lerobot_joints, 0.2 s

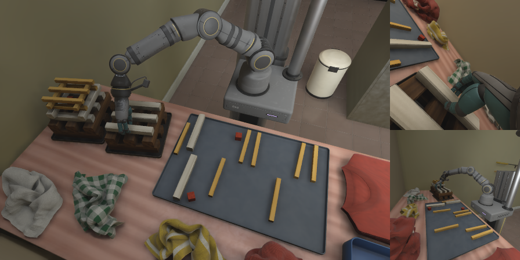R joints 63 47 24 61 17 57 -69, 493 -362 116, 0 0 -100, 98 21 0, 20, tips 13 24 104, 17 57 105, 4 57 105. Torso joints 536. Base. Camera 904 56 790, -56 -23 -80, -34 94 -3
{"j1.pos": 63.3, "j2.pos": 47.3, "j3.pos": 24.1, "j4.pos": 60.9, "j5.pos": 17.4, "j6.pos": 56.6, "j7.pos": -68.9, "grip.pos": 25, "thumb_x.pos": 12.7, "thumb_y.pos": 23.9, "thumb_z.pos": 104.1, "index_x.pos": 17.2, "index_y.pos": 56.7, "index_z.pos": 105.2, "middle_x.pos": 3.9, "middle_y.pos": 57.2, "middle_z.pos": 104.8, "t1.pos": 536.0, "forward.pos": 0.0, "left.pos": 0.0, "turn_left.pos": 0.0}

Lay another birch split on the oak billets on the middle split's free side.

{"j1.pos": 63.2, "j2.pos": 47.8, "j3.pos": 24.1, "j4.pos": 60.9, "j5.pos": 17.4, "j6.pos": 56.1, "j7.pos": -69.2, "grip.pos": 15, "thumb_x.pos": 13.3, "thumb_y.pos": 26.4, "thumb_z.pos": 103.1, "index_x.pos": 17.2, "index_y.pos": 55.2, "index_z.pos": 104.7, "middle_x.pos": 3.8, "middle_y.pos": 56.7, "middle_z.pos": 104.3, "t1.pos": 536.0, "forward.pos": -0.1, "left.pos": -0.1, "turn_left.pos": 0.0}
